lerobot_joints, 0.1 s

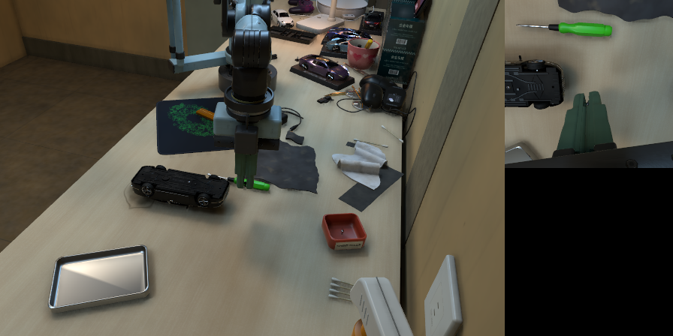R joints 28 46 111 0 90 3, 450 -240 80, -1 0 -100, 51 86 -1, 4. Camera 901 -485 484, -70 40 -60, 47 88 4
{"j1.pos": 27.9, "j2.pos": 45.5, "j3.pos": 111.4, "j4.pos": -0.3, "j5.pos": 90.3, "j6.pos": 3.0, "grip.pos": 4}

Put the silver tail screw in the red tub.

{"j1.pos": 20.6, "j2.pos": 51.6, "j3.pos": 108.4, "j4.pos": -0.2, "j5.pos": 89.9, "j6.pos": 6.3, "grip.pos": 5}
